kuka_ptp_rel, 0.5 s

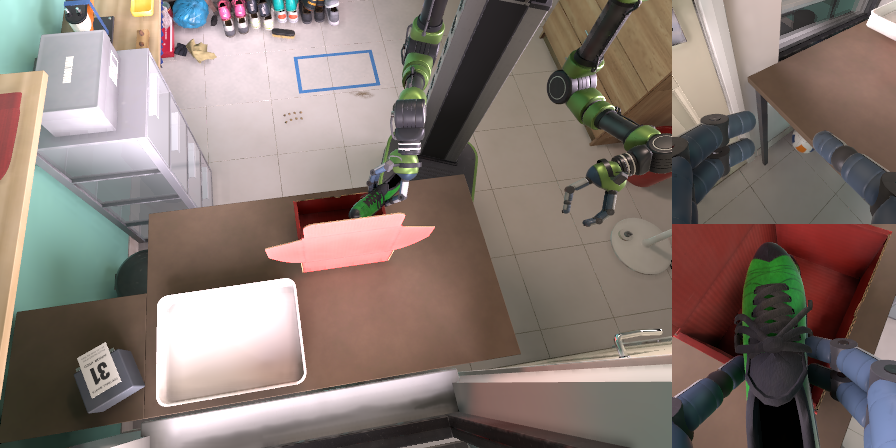R joints 1 -3 116 16 -63 111, 579 -252 178, 49 -37 -79, -60 -80 0, 38, tips 0 -33 144, 12 22 146, -12 22 146. L joints 30 1 115 69 -106 44, 549 268 248, 78 -31 -55, -37 -93 0, 43, tips 0 31 145, 12 -29 147, -12 -29 147. Torso joints 691. Base. Camera 1102 -293 1171, -37 -5 -93, -23 97 3

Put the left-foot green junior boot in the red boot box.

R: PTP_REL {A1 0.18, A2 10.69, A3 -13.25, A4 -18.77, A5 -0.68, A6 18.47}
R: GRIP(23.5)
L: PTP_REL {A1 0.03, A2 -0.04, A3 0.07, A4 0.02, A5 -0.02, A6 0.00}
L: GRIP(43.5)
